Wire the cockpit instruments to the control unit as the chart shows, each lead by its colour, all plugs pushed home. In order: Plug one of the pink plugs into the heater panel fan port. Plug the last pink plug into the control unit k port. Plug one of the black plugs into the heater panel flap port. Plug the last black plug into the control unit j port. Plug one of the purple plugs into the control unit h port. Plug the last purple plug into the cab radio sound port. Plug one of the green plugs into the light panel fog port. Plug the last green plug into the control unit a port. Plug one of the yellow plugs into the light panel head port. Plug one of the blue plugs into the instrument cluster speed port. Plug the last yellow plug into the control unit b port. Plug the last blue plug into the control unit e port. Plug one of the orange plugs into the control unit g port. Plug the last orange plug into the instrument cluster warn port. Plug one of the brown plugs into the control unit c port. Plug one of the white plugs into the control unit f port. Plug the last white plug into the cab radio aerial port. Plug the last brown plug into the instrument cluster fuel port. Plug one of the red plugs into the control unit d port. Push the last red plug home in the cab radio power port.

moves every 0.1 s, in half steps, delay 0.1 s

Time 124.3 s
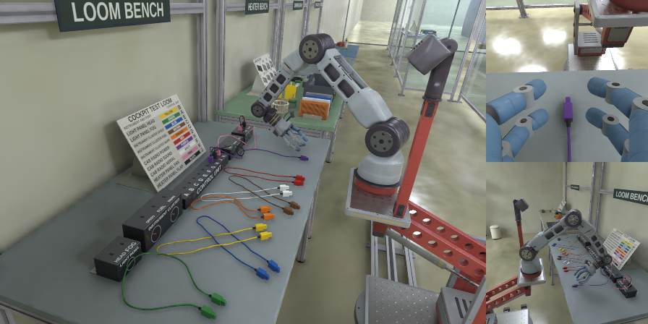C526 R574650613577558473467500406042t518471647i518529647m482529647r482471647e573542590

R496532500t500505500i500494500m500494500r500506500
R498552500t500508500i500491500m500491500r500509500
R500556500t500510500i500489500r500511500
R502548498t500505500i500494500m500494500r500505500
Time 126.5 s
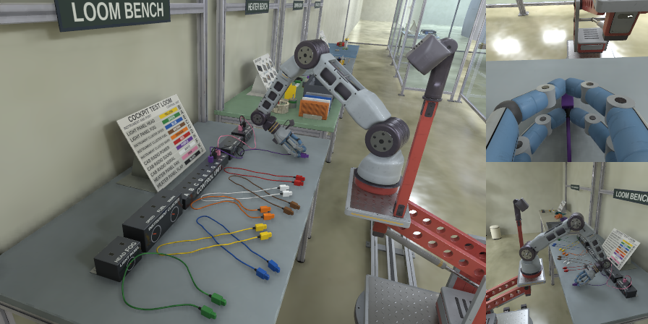C526 R574659613577558473467500406000t518494646i518504647m482509647r482492647e569547593

R496478500
R498490500
hold
hold
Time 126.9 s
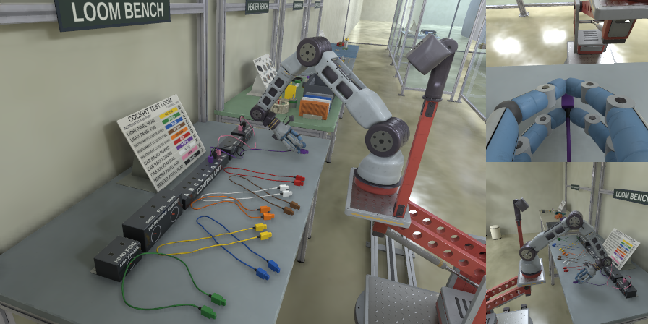C526 R574655613577558473467500406000t518494646i518504647m482509647r482492647e571545592

hold
R494486502502500504500
R486466501503500510500
R468444504507500520500
R447432506510500529500
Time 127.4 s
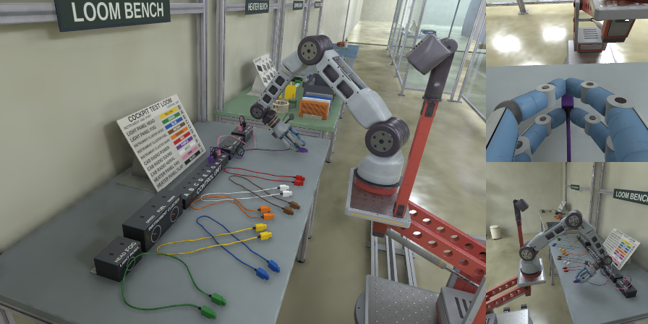C526 R573652613575560474467500406000t518494646i518504647m482509647r482492647e572542590

R433434508512500533500
R427444507512500535500
R423456507512500537500
R423464509512500537500
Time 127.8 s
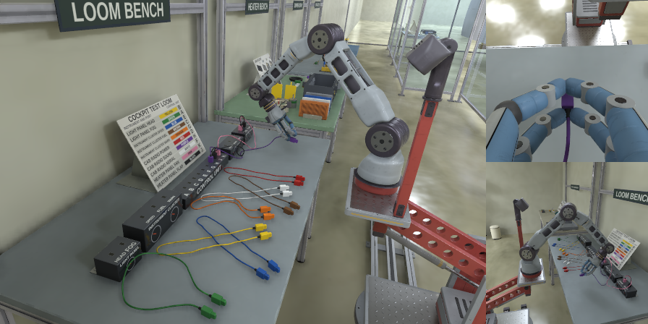C526 R559640615560577479467500406000t518494646i518504647m482509647r482492647e579531582

R423472507512500537500
R423476509514500537500
R425478507514500537500
R425482509512500537500
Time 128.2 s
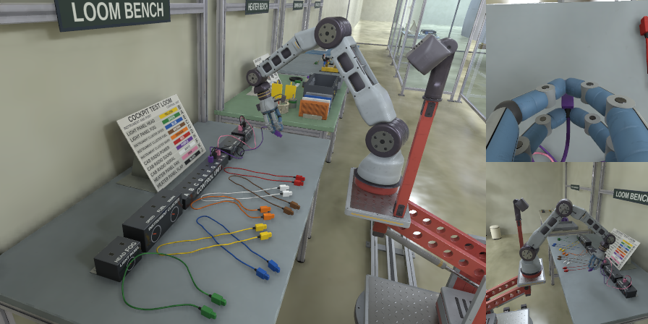C526 R543634617538592487467500405000t518494646i518504647m482509647r482492647e583525577

R425482509512500537500
R423486509512500537500
R421488511513500539500
R419492513513500539500
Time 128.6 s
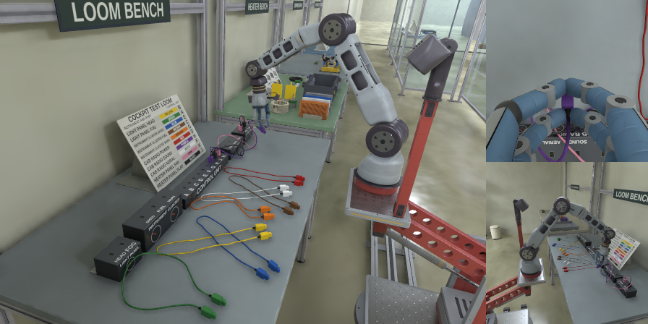C526 R526630619513599495467500405000t518494646i518504647m482509647r482492647e586522574

R417500514514500537500
R413508516512500537500
R413518518512500535500
R419526519510500533500
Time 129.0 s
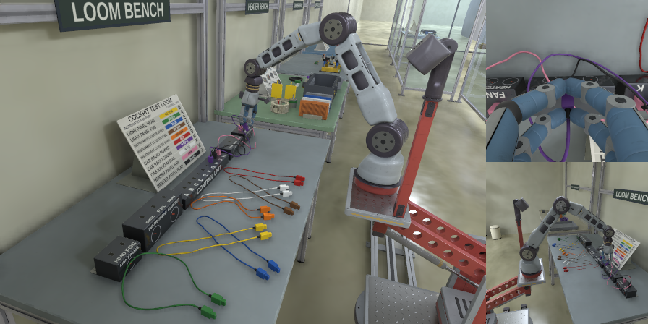C526 R508630622487599505467500405000t518494646i518504647m482509647r482492647e585522572

R433532516508500525500
R451532515505500514500
R467526510
R482518507
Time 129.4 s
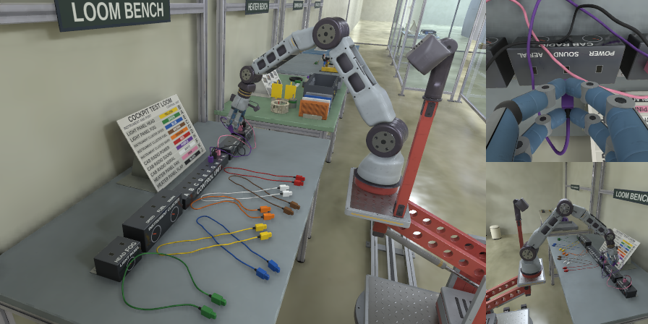C526 R493635626471595510467500405000t518494646i518504647m482509647r482492647e580527575

R492510501500500502500
hold
hold
hold
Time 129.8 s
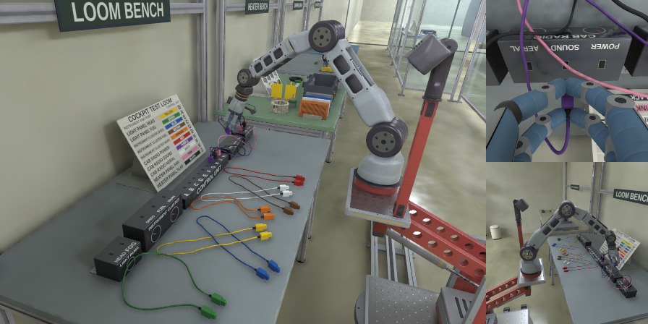C526 R491638626469595510467500405000t518494646i518504647m482509647r482492647e577529576

R508510495503500508500
R515520489507500517500
R517524485507500520500
R515526487507500520500
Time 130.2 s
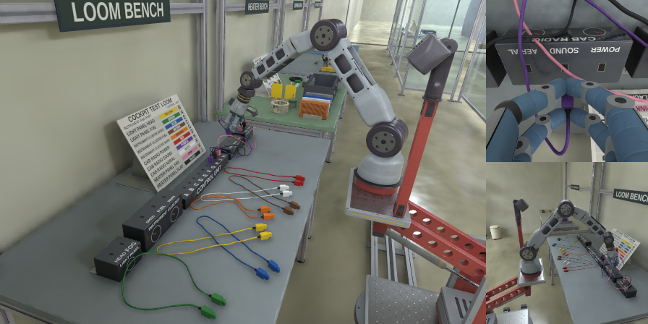C526 R492640625464593512468500405000t518494646i518504647m482509647r482492647e579527575

R513524491
R509524493
R502520494
R500512498
